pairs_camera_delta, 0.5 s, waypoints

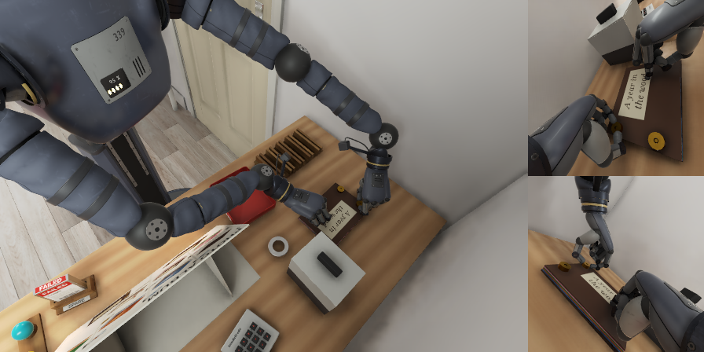R 170 123 798, 45 67 59, 79 2 -62, 0, tips 21 44 80, 17 51 125, 6 44 75, -10 40 66, -22 39 60. L 293 89 834, -3 57 82, 7 -82 57, 8, tips 18 -31 107, 18 -62 108, 7 -45 63, -10 -43 56, -22 -42 51. Base. Camera 743, 3 -57 -82

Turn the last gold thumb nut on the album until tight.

R: position x=-2 y=+12 z=+12 rotation rx=-0.1 ry=-1.4 rz=+0.9 thumb thumb_x=+0 thumb_y=+0 thumb_z=+0 index index_x=+1 index_y=-5 index_z=-2 middle middle_x=+0 middle_y=+0 middle_z=+0 ring ring_x=+0 ring_y=+0 ring_z=+0 little little_x=+0 little_y=+0 little_z=+0 | L: position x=+2 y=+1 z=+4 rotation rx=+1.0 ry=-11.2 rz=-16.1 grip=+10 thumb thumb_x=+0 thumb_y=+6 thumb_z=+0 index index_x=-1 index_y=-8 index_z=+0 middle middle_x=+0 middle_y=+2 middle_z=+5 ring ring_x=+0 ring_y=+0 ring_z=+3 little little_x=+1 little_y=+2 little_z=+2 | base forward=+0 left=+0 turn_left=+0.0
